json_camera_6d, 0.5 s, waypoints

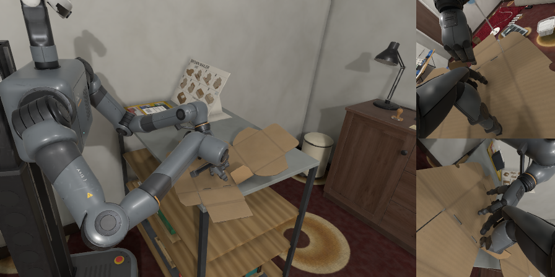R 56 138 997, 42 74 53, -27 -46 85, 0, tips 16 38 122, 24 57 123, 6 45 64, -14 43 56. L -2 105 1113, 0 83 56, -55 -46 69, 66, tips 17 13 122, 28 -96 125, 6 -44 75, -13 -40 67. Base. Camera 1447, 5 -89 -46
{"right": {"position": [0.056, 0.138, 0.997], "rotation": [-0.869, 0.495, -0.004, -0.267, -0.462, 0.846], "gripper": 0.000, "thumb": [0.016, 0.038, 0.122], "index": [0.024, 0.057, 0.123], "middle": [0.006, 0.045, 0.064], "ring": [-0.014, 0.043, 0.056]}, "left": {"position": [-0.002, 0.105, 1.113], "rotation": [-0.833, 0.306, -0.462, -0.554, -0.464, 0.691], "gripper": 0.066, "thumb": [0.017, 0.013, 0.122], "index": [0.028, -0.096, 0.125], "middle": [0.006, -0.044, 0.075], "ring": [-0.013, -0.040, 0.067]}, "base": [0.000, 0.000, 0.000]}

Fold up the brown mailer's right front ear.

{"right": {"position": [0.058, 0.138, 0.998], "rotation": [-0.869, 0.494, -0.004, -0.267, -0.463, 0.845], "gripper": 0.016, "thumb": [0.016, 0.024, 0.124], "index": [0.026, 0.068, 0.124], "middle": [0.006, 0.044, 0.074], "ring": [-0.013, 0.040, 0.066]}, "left": {"position": [-0.003, 0.113, 1.121], "rotation": [-0.832, 0.307, -0.462, -0.554, -0.500, 0.665], "gripper": 0.064, "thumb": [0.017, 0.013, 0.122], "index": [0.027, -0.090, 0.127], "middle": [0.006, -0.044, 0.075], "ring": [-0.013, -0.040, 0.067]}, "base": [0.000, 0.000, 0.000]}
